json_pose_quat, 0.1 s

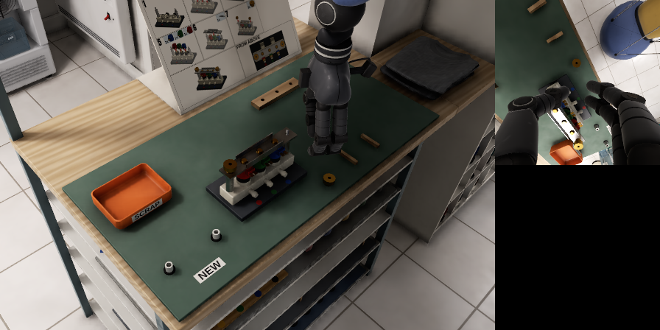R 639 -84 149, -3 2 -100, -79 61 4, 28, tips 0 -26 176, 15 25 178, -15 24 178. Base. Camera 298 534 785, 44 -54 -72, -75 -66 4
{"arm": {"position": [0.639, -0.084, 0.149], "rotation": [0.009, 0.444, -0.896, -0.018], "gripper": 0.028, "thumb": [0.000, -0.026, 0.176], "index": [0.015, 0.025, 0.178], "middle": [-0.015, 0.024, 0.178]}, "base": [0.000, 0.000, 0.000]}

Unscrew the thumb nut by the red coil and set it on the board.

{"arm": {"position": [0.655, -0.059, 0.161], "rotation": [0.005, 0.248, -0.969, -0.020], "thumb": [0.000, -0.027, 0.176], "index": [0.015, 0.025, 0.177]}}
